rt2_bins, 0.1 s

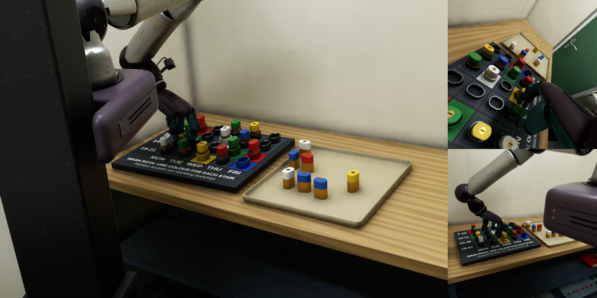R 526 -14 68, 0 0 -100, -37 -93 0, 24, tips 14 27 124, 24 66 125, 6 66 125, -10 43 56, -22 42 51. Camera -842 -457 629, 90 22 -39, 20 -98 -9

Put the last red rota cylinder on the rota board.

0 127 120 136 128 128 137 186 128 128 128 128 129 128 128 128 128 128 128 129 128 128 128
